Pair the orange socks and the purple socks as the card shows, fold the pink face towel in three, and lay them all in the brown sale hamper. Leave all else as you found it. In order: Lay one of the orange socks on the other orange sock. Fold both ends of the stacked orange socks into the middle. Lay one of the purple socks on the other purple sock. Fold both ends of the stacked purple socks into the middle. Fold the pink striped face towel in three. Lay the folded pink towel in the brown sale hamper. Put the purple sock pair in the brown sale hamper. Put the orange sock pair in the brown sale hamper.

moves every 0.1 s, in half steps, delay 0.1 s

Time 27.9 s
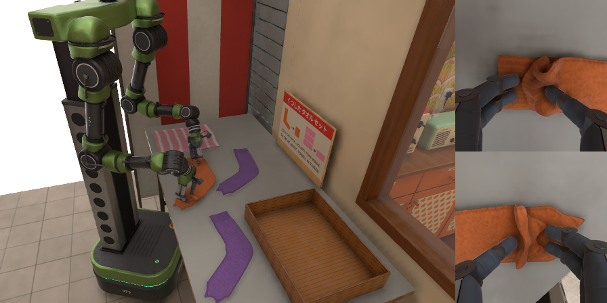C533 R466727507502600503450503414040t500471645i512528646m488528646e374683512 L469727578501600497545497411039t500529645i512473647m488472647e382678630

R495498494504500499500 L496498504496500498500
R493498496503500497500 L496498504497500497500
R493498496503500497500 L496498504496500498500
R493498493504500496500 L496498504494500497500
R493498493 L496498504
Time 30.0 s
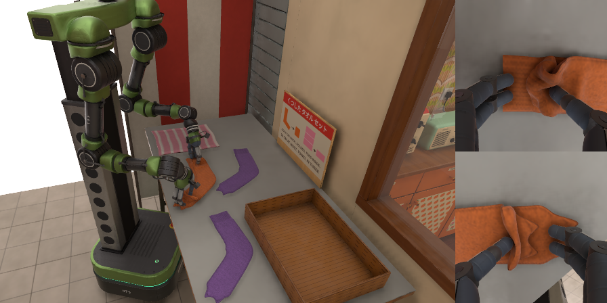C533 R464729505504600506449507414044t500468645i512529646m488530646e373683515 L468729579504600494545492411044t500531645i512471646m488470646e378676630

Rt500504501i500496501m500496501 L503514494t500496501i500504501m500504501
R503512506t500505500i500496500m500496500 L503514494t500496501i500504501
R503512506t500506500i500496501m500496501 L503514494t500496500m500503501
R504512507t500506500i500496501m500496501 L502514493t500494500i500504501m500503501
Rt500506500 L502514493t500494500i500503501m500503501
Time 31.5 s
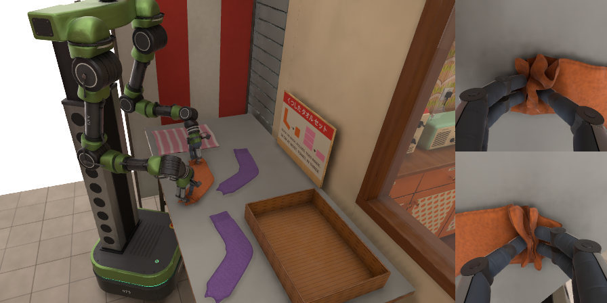C533 R466729507505600508450509414008t500487646i512512646m488513646e373683514 L469729576505600492545491411012t500515645i512487646m488486646e380677631

R501502504t500499500i500496500 Li500504501m500503501
R503490506499496501500i500495500m500496500 Li500504500m500503501
R505470511499492501500i500495500m500495500 Li500505500m500504500
R509450519499488501500i500495500m500494500 Lm500504500
R512432530497484500500i500494500 Li500504500m500504500
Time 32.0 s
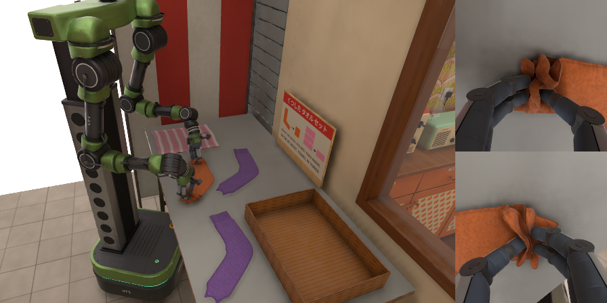C533 R466727509504600507452508413005t500486646i512508647m488509647e373683513 L469729576505600492545491411008t500516645i512492646m488490646e380677631

R514422541497476500500i500494500m500494500 Li500505500
R520422553497470500500i500494499m500493499 Lm500504500
R525434564496464501500t500513495i500490495m500490495 Li500499500m500504500
R528452573496460501500t500524488i500482490m500482490 Lt500499500i500499500m500504500
R528474576496456501500t500532482i500476486m500477486 Lm500505500
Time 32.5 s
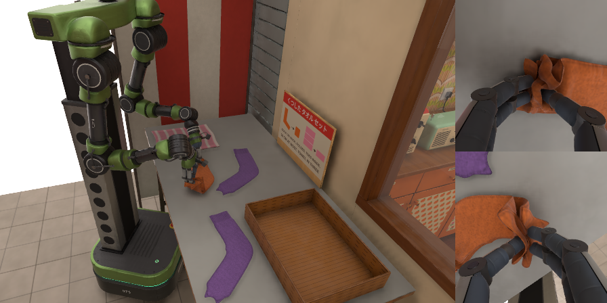C533 R469713517504600505466506406003t500484646i512504648m488504648e380685509 L469729576505600492545491411006t500517646i512495647m488493646e380677631

R529494577496456501500
R529512577496456501500i500477486 Lt500494498i500503499m500503499
R529528574496458501500 Lt500483492i500512494m500511494
R526544569496460501500 Lt500473486i500520490m500519489
R522554559497466503500 Lt500471484i500522488m500521488
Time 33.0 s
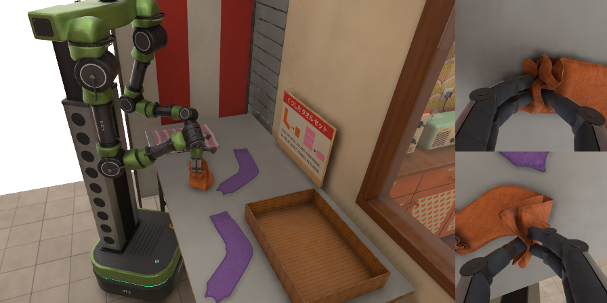C533 R476712533501600502498502400000t500487645i512504647m488503647e393686506 L469729576505600492545491411003t500515645i512495646m488496646e380677631

R517556547499472501500
R513554534499480501500 Lt500473486
R509548524500486500500
R507538516500490500500
hold
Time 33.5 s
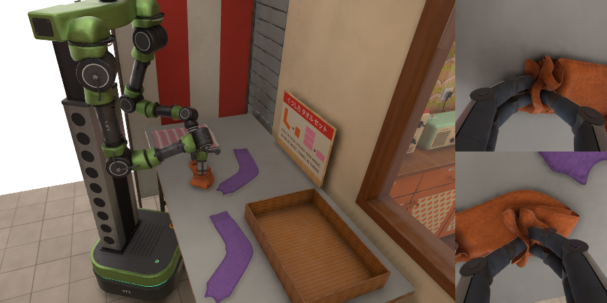C533 R479722542500600500515500401000t500487645i512504647m488503647e399686507 L469729576505600492545491411002t500514644i512495646m488496646e380677631

hold
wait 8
Rt500528485i500478487m500479488
R500500500t500517491i500490492m500490493
R500498500t500500498i500507498m500508499
R500496500t500490500i500517499m500518500
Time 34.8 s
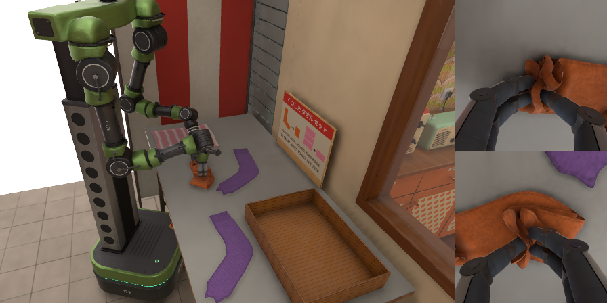C533 R479724542500600500517500401000t500487645i512504647m488504647e400686507 L469729576505600492545491411002t500514644i512495646m488496646e380677631

R500496500t500487501i500518500m500518500
R500494500t500487502i500515500m500516500
R500480497500500497500t500495501i500506500m500507500
R500464489500500492500t500500501m500501501 L499506499
R502446470496500484500i500499501 L502494496501502501500
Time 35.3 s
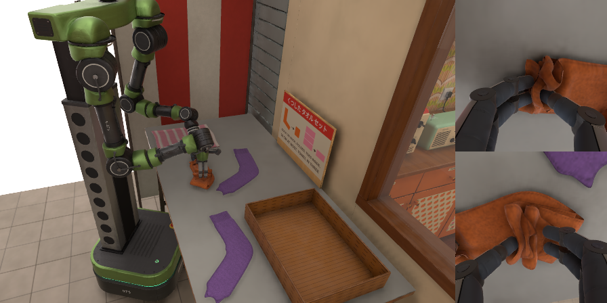C533 R479722542500600500517500401031t500475645i512523646m488523646e400686507 L469729576505600492545491411002t500514644i512495646m488496646e380677631

R504436446494500479500 L502476490506504500500
R509436420488500473500m500499500 L506452483511506500500
R511440398485500470500 L509430475514508500500
R513448386483502467500 L515416464520510501500
R513456377481502468500 L518412455525514501500i500520489
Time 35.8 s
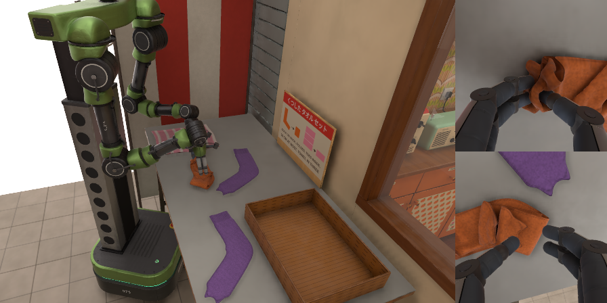C533 R481711533513599497517494402028t500477646i512522647m488522647e396686506 L470725575504600496543494410000t500513644i512496645m488496646e385679632

R515462373480502470500 L523418443532518502500
R515468370478500471500 L527428436537520504500
R515472370477500470500 L529444429540522504500
R515476370477502470500 L529462426541522505500
R515480370477502470500 L530480424542522507500
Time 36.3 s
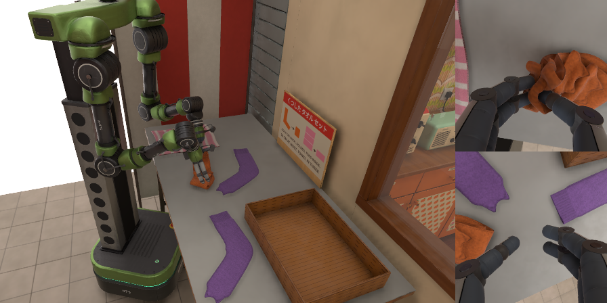C533 R485701505536592483513477403028t500477646i512522647m488522647e391686507 L475707564504598518531516406000t500512644i512496645m488497646e408685622

R515482370478502471500 L529494426542522510500
R515484379480502473500 L529506426542522510500
R513488391482502475500 L529516426542522512500
R508492427 L530530427542522512500
R504496460492500491500 L529542429539520512500t500477487
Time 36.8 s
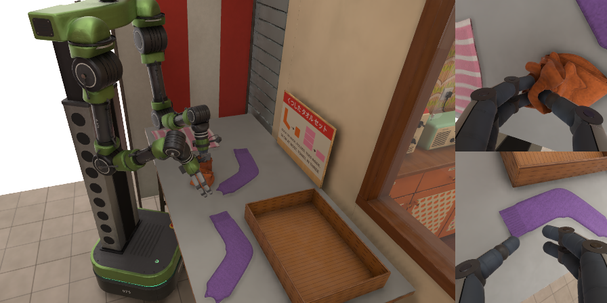C533 R488697480553580471506462408028t500477646i512522647m488522647e389686509 L481706549503589546514545412000t500511643i512496645m488497646e428684601

L526550437534518512500
L520554448528514509500
L515552464521510508500
L511546473514508506500
L506532483508504503500
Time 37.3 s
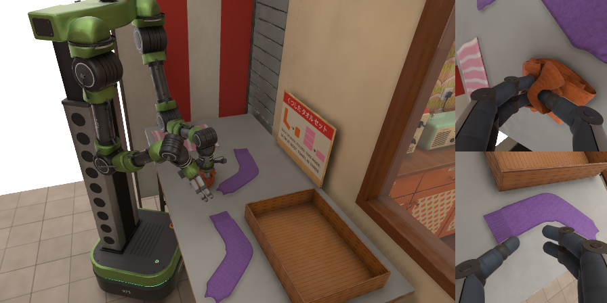C533 R489696475556576468504459409028t500477646i512522647m488522647e389686510 L486714537502575566500566425000t500511643i512496646m488497646e437678584

hold
hold
hold
hold
hold
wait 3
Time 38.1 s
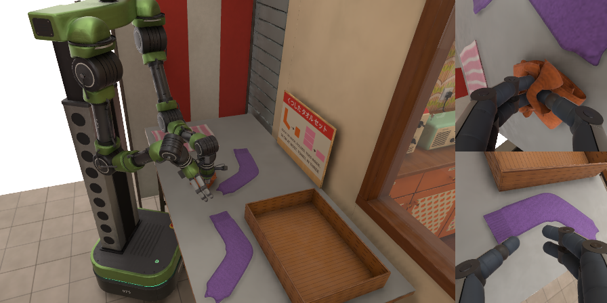C533 R489696475556576468504459409028t500477646i512522647m488522647e389686510 L487718535502573568498568427000t500511643i512496646m488497646e439677581

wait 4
Lt500480489i500516491m500516491
L499502499t500495496i500501497m500500497
Lt500512502i500483501m500482501
Lt500518502i500477501m500477501
Lt500521503i500475501m500475501
Lt500512502i500486501m500486501
Lt500504501i500495500m500494500
hold
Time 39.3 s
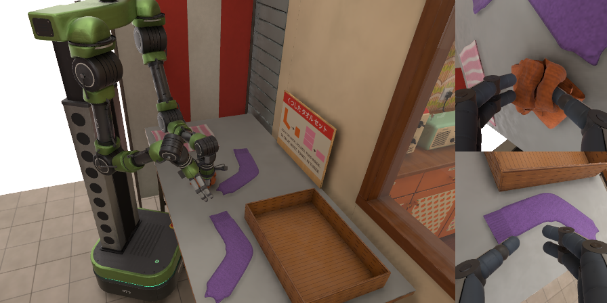C533 R489696475556576468504459409028t500477646i512522647m488522647e389686510 L487718535502573568498568427041t500530645i512472646m488472646e439677581

Lm500501500
Lt500499500
hold
Rt500499500i500501500m500501500 L497498497t500495500i500504500m500504500
L498486477t500495500i500505500m500505500
R499502501497500497500 L497468456496502498500
R499502501493502493500 L495438436490504493500t500497499i500502500m500502500
R497504497490502490500 L496418429483506485500t500492498i500506499m500506499
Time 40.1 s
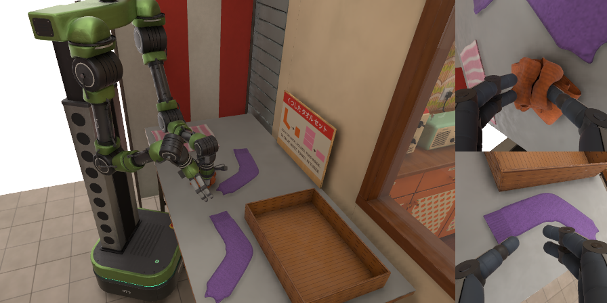C533 R489696475556576468504459409030t500476646i512523647m488523647e389686510 L487716532502573568498568427033t500525646i512475646m488476646e440676579

R496502482495508489500 L500416434475504482500t500499500i500501500m500501500
R498502458503512492500 L507428441469502482500
R501502425514520498500 L517448440466496485500
R504504400524526502500 L527466433465492489500t500502500
R505504383531532507500 L533480427463488493500
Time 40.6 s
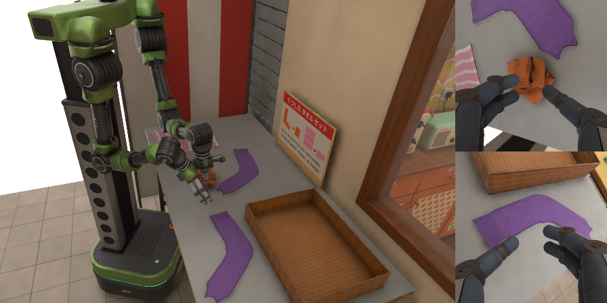C533 R489697471559572464497457410030t500476646i512523647m488523647e388685511 L488703520511581557502557418028t500523645i512478646m488478646e440673574

R505504377532534508500 L535488426465486498500t500501500
R505502377534536509500 L535492426466486499500
R503502378532536511500 L535494426467486501500
R503502378531536512500 L533496427467486501500
R503502378528536512500 L533498427467486503500
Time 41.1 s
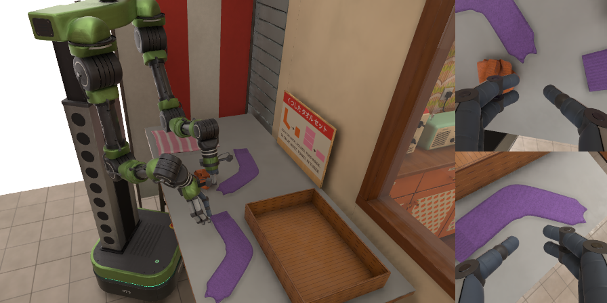C533 R490698445546583469476478405030t500476646i512523647m488523647e404685499 L495699503510593535513534407030t500524645i512477646m488478646e444669569

R503502378528538512500 L535500429467484503500
R503502381527538513500 L533500430469484505500
R503502381527538513500 L533502430470484506500
R505502383525538515500 L533502430470484506500
R503502387522538515500 L532502434473486506500
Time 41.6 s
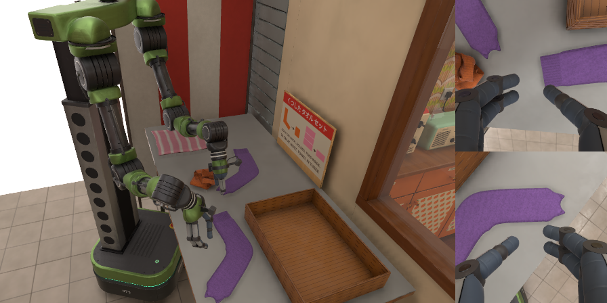C533 R491699420531592477454494412030t500476646i512523647m488523647e417680480 L502699488505599515522514403030t500524645i512477646m488478646e449665565

R501500400518534513500 L528502443476486506500
R500500434512524510500 L518500461
R500500465 L509502480489496503500
L502500493
L500500500497500500500
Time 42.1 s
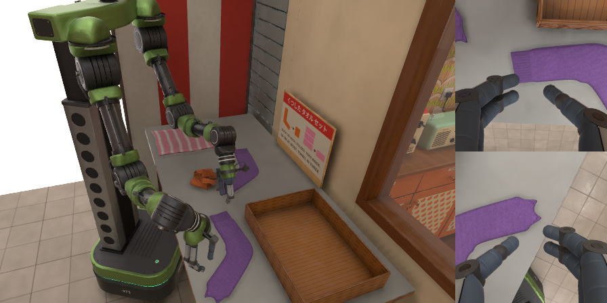C533 R492699402519597485437500423030t500476646i512523647m488523647e424672465 L507699476500600501530501405030t500524645i512477646m488478646e453660562

R499498501
hold
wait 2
R498498504
hold
hold
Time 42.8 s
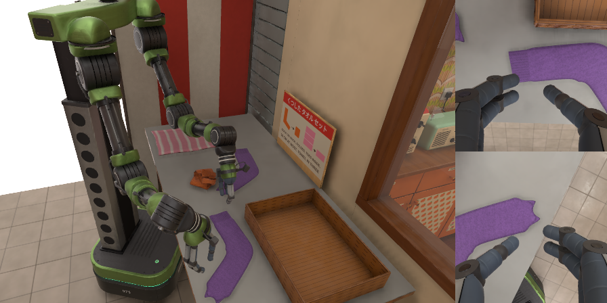C533 R492699402519597484436500423030t500476646i512523647m488523647e424672465 L508699476500600500530500405030t500524645i512477646m488478646e453660562

hold
B499499501
B495492509
B487480523
B478467538
B473458547
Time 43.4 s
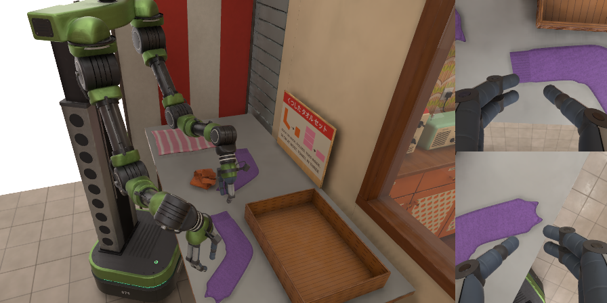C533 R494699403519597484439499421030t500476646i512523647m488523647e424672463 L508699477499600500533500405030t500524645i512477646m488478646e451660561

B472456549
B475461544
B482473532
B491487516
hold
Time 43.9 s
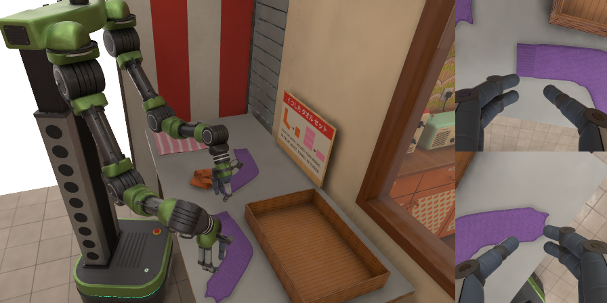C533 R501699402521597488451500413030t500476646i512523647m488523647e423672452 L503699478500600500546500411030t500524645i512477646m488478646e435660553

hold
hold
hold
hold
hold
